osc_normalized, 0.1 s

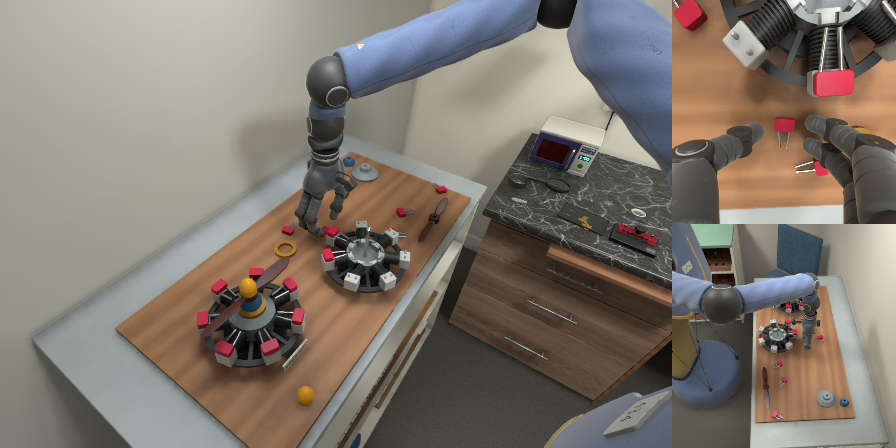R 781 -196 56, 0 0 -100, -11 99 0, 48, tips 0 -36 176, 15 35 178, -15 35 178. Base. Camera 249 267 672, 54 -51 -66, -66 -75 4

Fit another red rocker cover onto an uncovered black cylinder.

[0.000, -0.003, -0.006, 0.000, 0.000, 0.000, 0.47, 0.000, 0.013, 0.000, 0.000, -0.019, 0.000, 0.000, -0.016, 0.000, 0.000, 0.000, 0.000]
